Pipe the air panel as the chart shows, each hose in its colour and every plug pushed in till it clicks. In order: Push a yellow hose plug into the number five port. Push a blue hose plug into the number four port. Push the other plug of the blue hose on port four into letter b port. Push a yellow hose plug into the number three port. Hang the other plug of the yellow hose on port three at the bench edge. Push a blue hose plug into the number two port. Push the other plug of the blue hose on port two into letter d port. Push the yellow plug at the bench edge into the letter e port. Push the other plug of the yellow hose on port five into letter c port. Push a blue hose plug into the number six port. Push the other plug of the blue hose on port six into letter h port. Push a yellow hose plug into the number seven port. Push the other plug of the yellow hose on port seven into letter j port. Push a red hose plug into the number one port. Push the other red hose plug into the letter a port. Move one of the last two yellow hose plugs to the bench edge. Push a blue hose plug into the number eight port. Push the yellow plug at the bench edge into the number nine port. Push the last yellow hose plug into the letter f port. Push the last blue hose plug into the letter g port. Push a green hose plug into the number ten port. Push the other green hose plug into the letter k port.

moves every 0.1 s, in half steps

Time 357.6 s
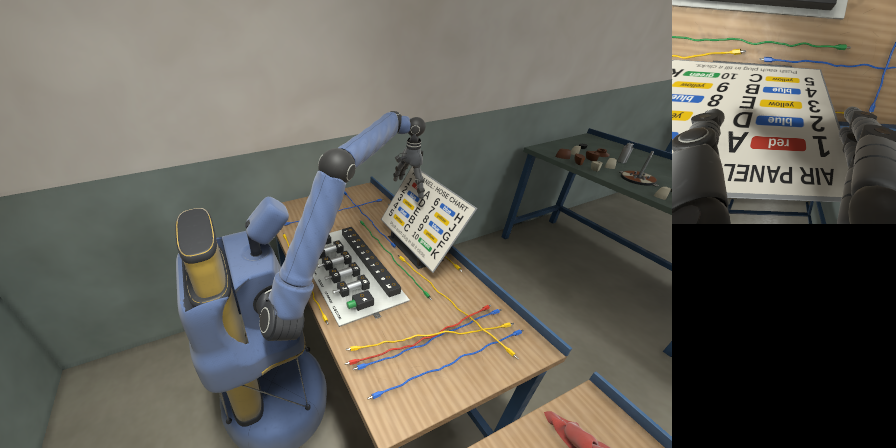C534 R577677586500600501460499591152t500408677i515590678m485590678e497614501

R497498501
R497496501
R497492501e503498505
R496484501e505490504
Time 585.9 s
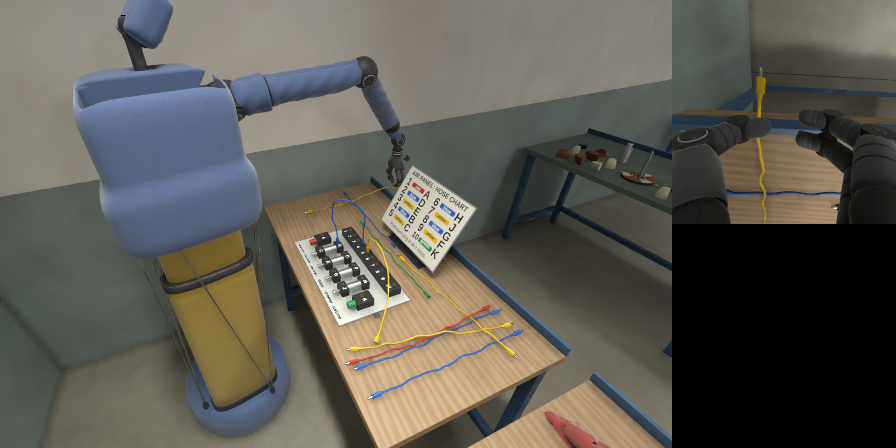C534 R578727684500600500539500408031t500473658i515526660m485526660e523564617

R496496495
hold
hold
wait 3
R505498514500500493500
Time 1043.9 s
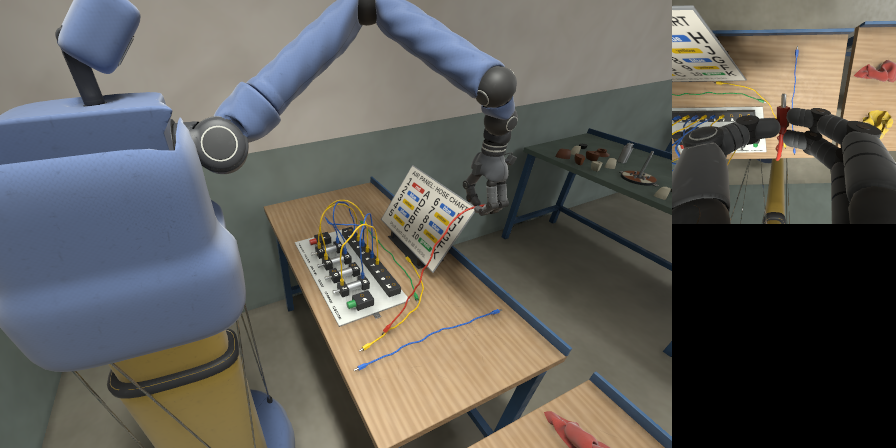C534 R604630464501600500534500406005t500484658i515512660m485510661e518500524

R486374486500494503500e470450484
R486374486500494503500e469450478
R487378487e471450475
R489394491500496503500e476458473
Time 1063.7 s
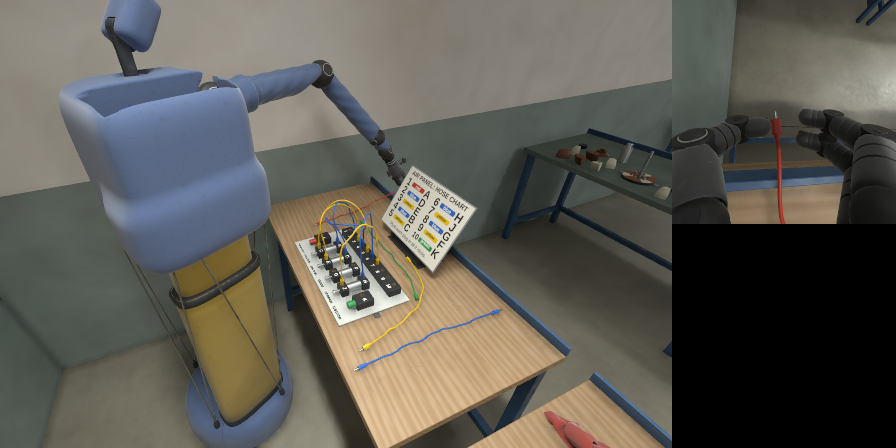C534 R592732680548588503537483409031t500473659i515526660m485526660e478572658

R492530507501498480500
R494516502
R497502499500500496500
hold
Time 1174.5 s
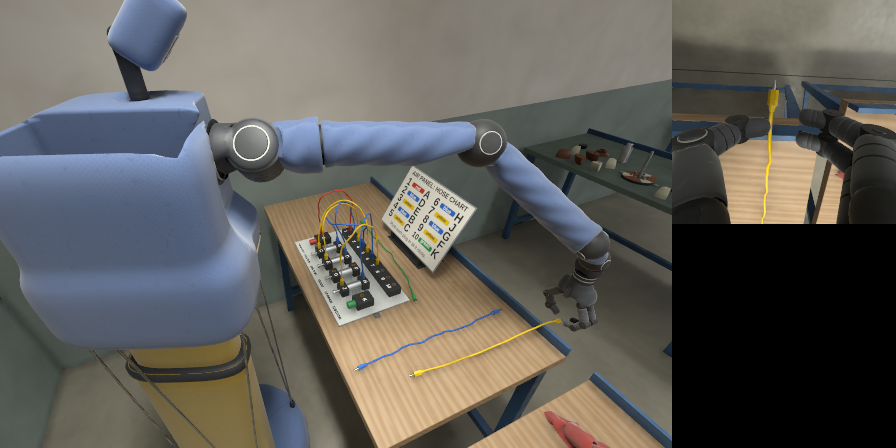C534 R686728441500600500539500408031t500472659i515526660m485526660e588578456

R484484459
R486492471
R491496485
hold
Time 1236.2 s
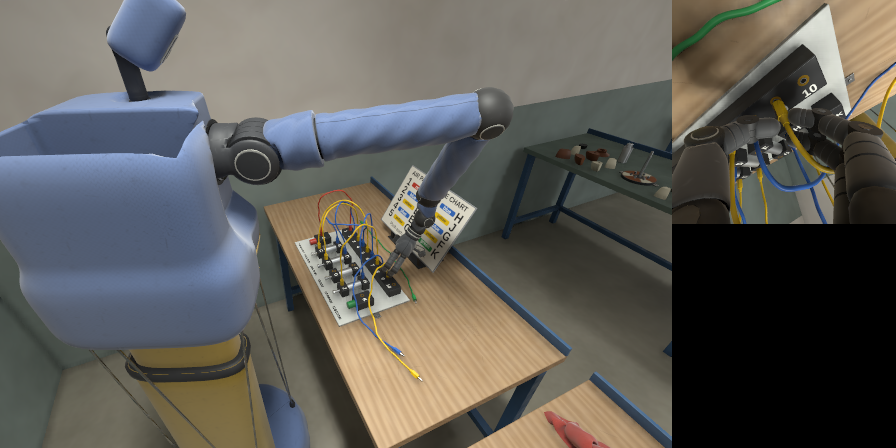C534 R545727501448584484478469408007t500484659i515513661m485513660e587559454

Rt500499500i500500499m500495500
Ri500500499m500495500
Rm500495500
Rm500495500
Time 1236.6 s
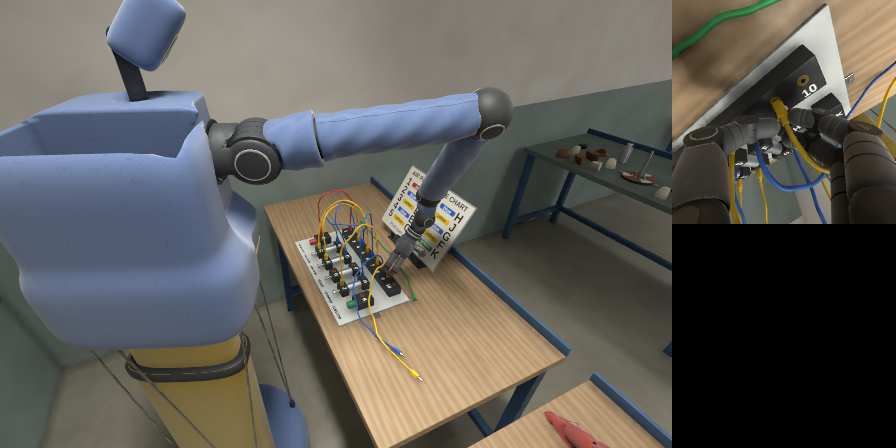C534 R545727501448584484477469408004t500483659i515513660m485507660e587559454

Rt500504498i500497499m500498499
Rt500505498
Ri500496498m500499498
hold
Rt500504498
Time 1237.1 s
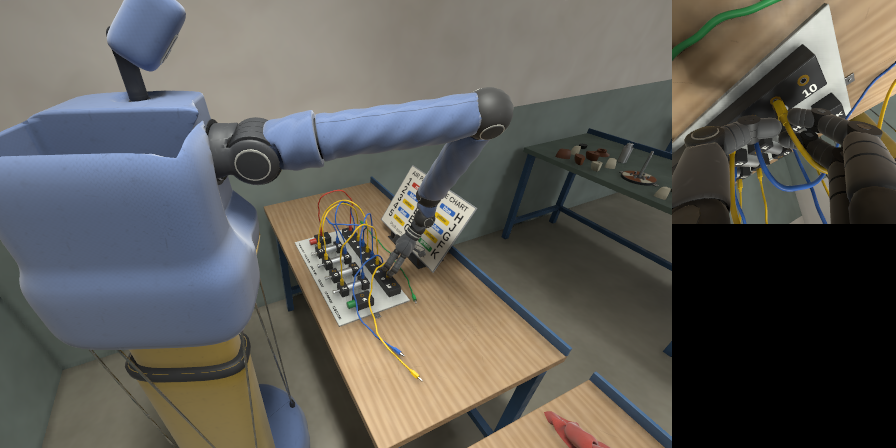C534 R545727501448584484478469408001t500485659i515513660m485504659e587559454

hold
hold
R498500499
R498504504
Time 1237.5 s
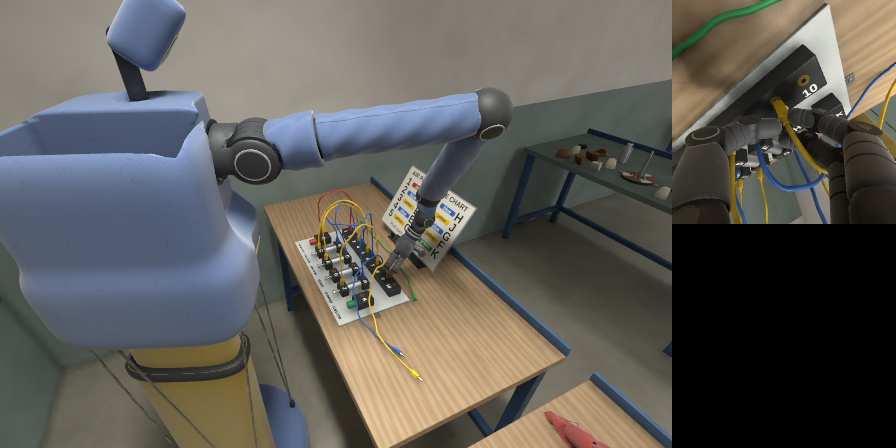C534 R545727501448584484478468408000t500486659i515513660m485504658e587559454

R500510506i500496499
R498516504
R496520500
R496524498
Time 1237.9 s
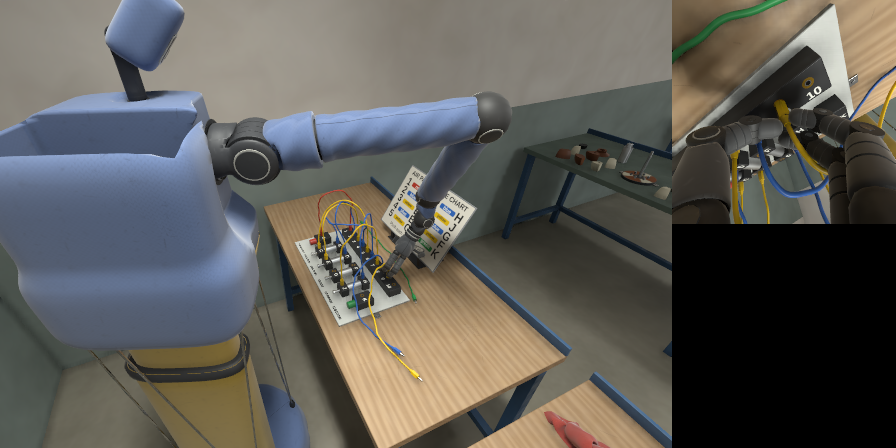C534 R545729502448584484477468408000t500487658i515514659m485504658e587561455

R496520498
hold
hold
hold
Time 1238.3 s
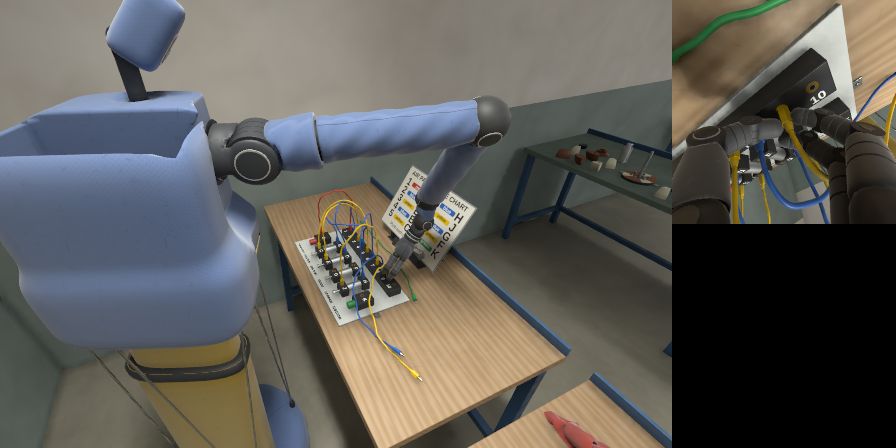C534 R545732502448584484477468408000t500488657i515517662m485504658e587564455

hold
Rt500503499i500491496m500498499
hold
hold
Rt500505498i500490496m500498499
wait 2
Rt500506497i500489495m500498499
R498496499
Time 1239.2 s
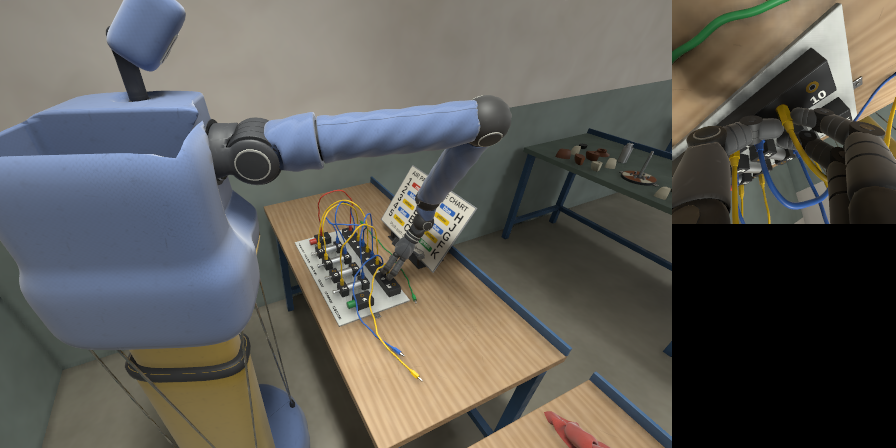C534 R544732502448584484477468408000t500488657i515516662m485502658e587563455

R498494499
R498492499t500507496i500488494m500497498
R498492499
Rt500508496i500487494m500496498
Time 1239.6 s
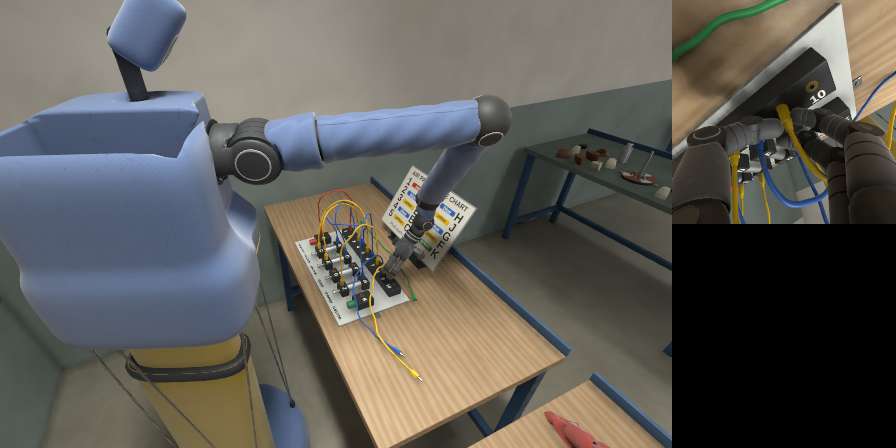C534 R544731502448584484477468408000t500488657i515516662m485501657e587563455

R496500498
R496506498t500509495
R497506497t500510495i500486493m500496498
Rt500510495i500485493
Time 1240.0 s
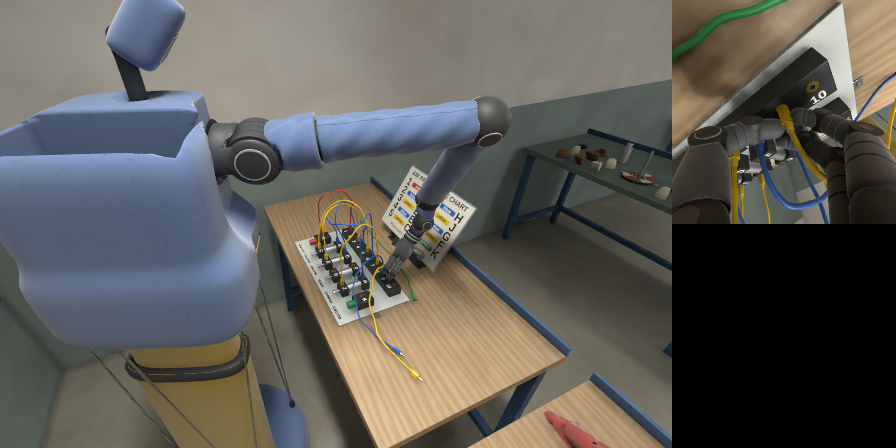C534 R544732502448584484477469408000t500489657i515516661m485501657e587564455

Rt500510495
Rt500510494m500495497
Rt500511494i500484492
hold
Ri500483492m500494497
Rt500512493m500494496
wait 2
Rt500510494i500484492m500497497
Rt500500499i500494496m500508501
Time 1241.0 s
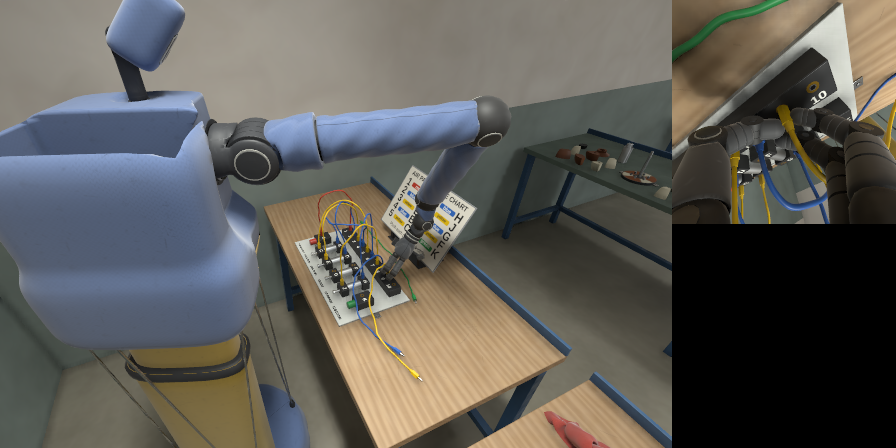C534 R544732502448584484477469408000t500489657i515516661m485500657e587564455

Rt500488503i500505498m500516502
Rt500485502i500509499m500522503
Rt500485503i500509500m500519503
Rt500492501
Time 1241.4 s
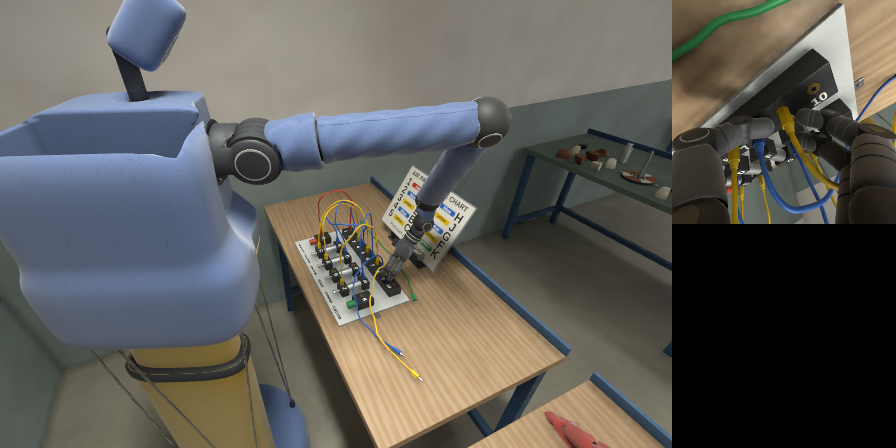C534 R544733502448584484477469408025t500476658i515524660m485522660e587564455

Rt500494501i500502500
Rt500495502
hold
R498500499
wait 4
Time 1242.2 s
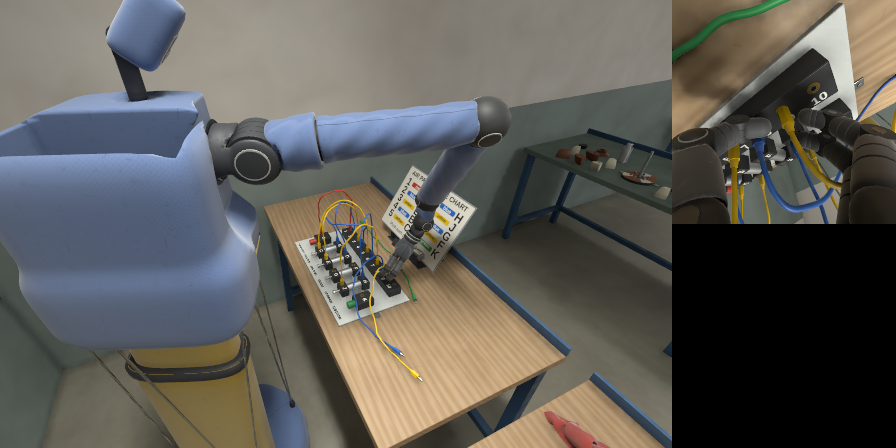C534 R544732502448584484477469408029t500473658i515525660m485525660e587564455

R504494495
R514482493
R526464489t500498502
R533442488t500502500
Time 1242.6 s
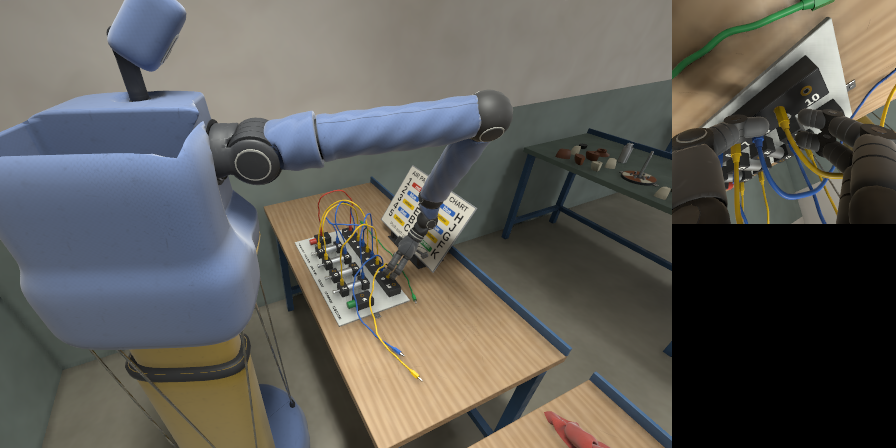C534 R549728501448584484477469408032t500470660i515525660m485525660e587560455

R534418486502500496500t500503499
R529400486503500493500e483410478
R522388489505500483500e474392468
R512388492509500473500
